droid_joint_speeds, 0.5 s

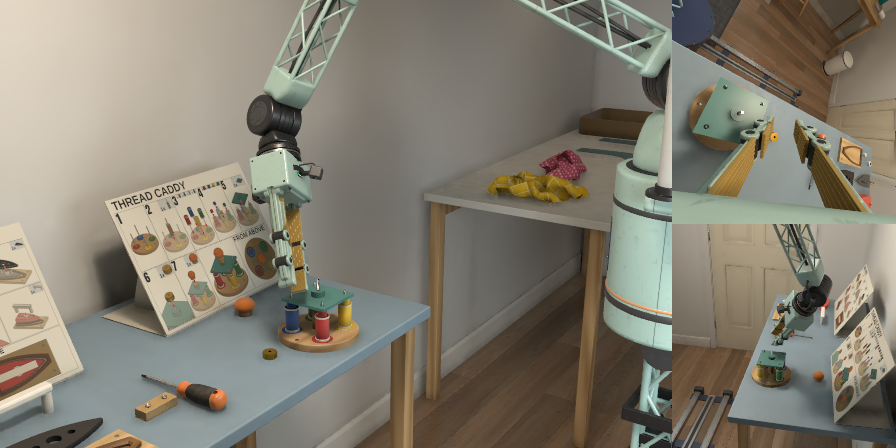R joints -35 56 96 49 50 -23, 555 602 147, -45 39 -80, -17 84 51, 41. Torso joints 306. Base. Camera -423 1753 713, 58 -76 -29, -80 -60 -1

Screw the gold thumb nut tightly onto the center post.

[-0.21, 0.04, -0.27, -0.64, 0.00, -0.56, 0.77, 0.000, 0.000, 0.000, 0.000]
